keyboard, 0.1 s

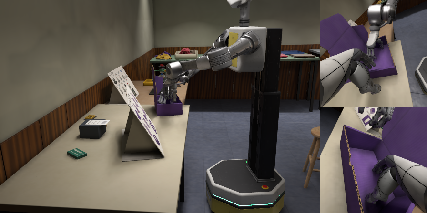R 35 587 2047, -1 100 0, -64 -1 -77, 76, tips 11 4 134, 25 96 135, 6 96 135, -11 97 131. L 63 478 1852, 11 99 3, 40 -1 -92, 62, tips 12 -12 134, 25 -90 135, 6 -92 136, -11 -90 131. Base. Camera 1385, -1 28 96, 100 3 0

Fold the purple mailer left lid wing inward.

R> x4 L> a2 r5 s7 i1 q4 l1 x1
